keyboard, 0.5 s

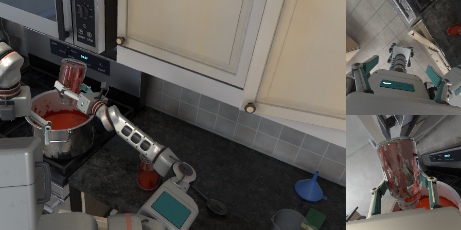R -333 850 1266, -74 -6 67, 62 34 71, 95. L -363 747 790, 0 100 0, 98 0 18, 144. Camera 2115, 6 60 79, 99 -10 0

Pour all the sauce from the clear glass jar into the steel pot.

R> a3 r8 s8 i4 l3 x20
